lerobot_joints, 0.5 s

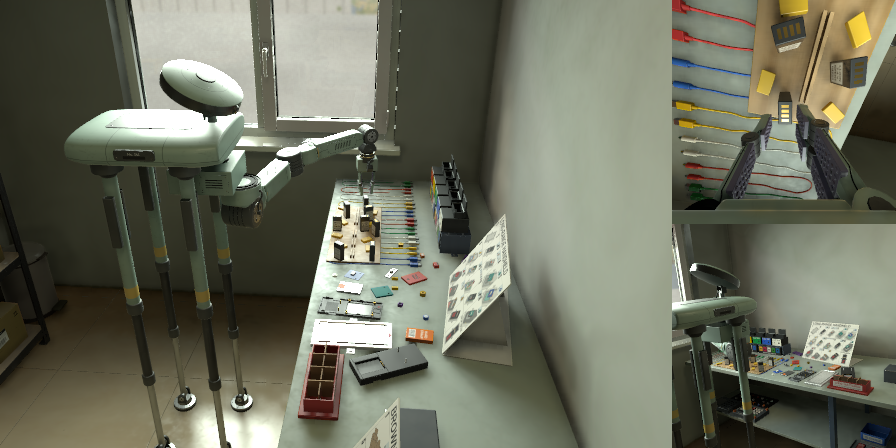R joints -77 97 85 47 88 98 110, 630 550 875, 0 0 -100, -98 -18 0, 31. Torso joints 610. Base. Camera 639 -1603 1809, -6 89 -46, 100 6 0
{"j1.pos": -77.4, "j2.pos": 96.5, "j3.pos": 85.5, "j4.pos": 47.0, "j5.pos": 88.3, "j6.pos": 97.6, "j7.pos": 109.9, "grip.pos": 26, "t1.pos": 609.7, "forward.pos": 0.0, "left.pos": 0.0, "turn_left.pos": 0.0}

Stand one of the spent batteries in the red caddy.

{"j1.pos": -78.7, "j2.pos": 94.7, "j3.pos": 86.1, "j4.pos": 50.1, "j5.pos": 88.8, "j6.pos": 95.9, "j7.pos": 108.1, "grip.pos": 26, "t1.pos": 609.7, "forward.pos": 0.1, "left.pos": -0.1, "turn_left.pos": 0.0}
